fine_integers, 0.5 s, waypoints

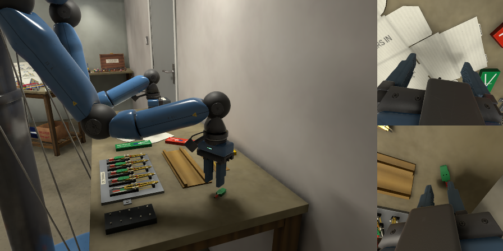R 573 -281 51, -1 0 -100, 65 -76 0, 31. L 400 286 57, 0 0 -100, 0 -100 0, 94. Base. Camera 420 -941 441, 11 94 -31, 99 -13 -2
57344,-28144,5056,-29427,-10951,103,3055,39998,28646,5706,-31412,2,6,9400,0,0,0

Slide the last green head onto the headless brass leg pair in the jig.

58974,-28531,3539,-29231,-11541,1,3055,39965,28655,5719,-31415,2,3,9400,0,-1,-2
